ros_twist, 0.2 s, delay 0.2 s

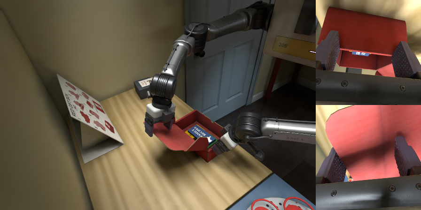R 744 -152 188, 24 -1 -97, -97 2 -24, 76. L 550 7 80, -1 -44 -90, 100 -2 0, 84. Base. Camera 1008 279 694, -42 -66 -62, -79 60 -10

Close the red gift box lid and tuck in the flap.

right_twist: {linear: {x: -0.087, y: 0.002, z: 0.086}, angular: {x: 0.01, y: 0.12, z: 0.00}}
right_gripper: {position: 0.076}
left_twist: {linear: {x: 0.000, y: 0.000, z: 0.000}, angular: {x: 0.00, y: 0.00, z: 0.00}}
left_gripper: {position: 0.084}
cmd_vel: {linear: {x: 0.000, y: 0.000}, angular: {z: 0.00}}
